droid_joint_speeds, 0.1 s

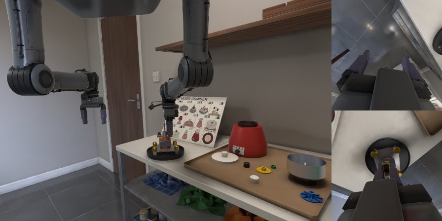R joints -1 1 -16 85 -3 -84 103, 405 -142 116, 0 0 -100, -99 -10 0, 20. L joints -8 2 -6 104 14 -96 -16, 381 233 189, 0 0 -100, -15 -99 0, 94. Torso joints 711. Base. Camera -559 -178 365, 99 5 -14, 5 -100 -5

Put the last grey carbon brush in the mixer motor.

[0.00, 0.00, 0.00, 0.00, 0.00, 0.00, 0.00, 0.78, 0.00, 0.00, 0.00, 0.00, 0.00, 0.00, 0.00, 0.00, 0.000, 0.000, 0.000, 0.00]
